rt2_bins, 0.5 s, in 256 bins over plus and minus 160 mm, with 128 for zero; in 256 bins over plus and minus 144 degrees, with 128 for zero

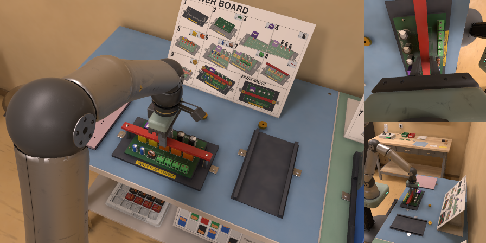R 479 16 56, -1 -1 -100, -100 -3 1, 21. Base. Camera -12 -209 760, 61 22 -76, 40 -91 6

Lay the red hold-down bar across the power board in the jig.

0 128 128 123 128 128 128 255 128 128 128
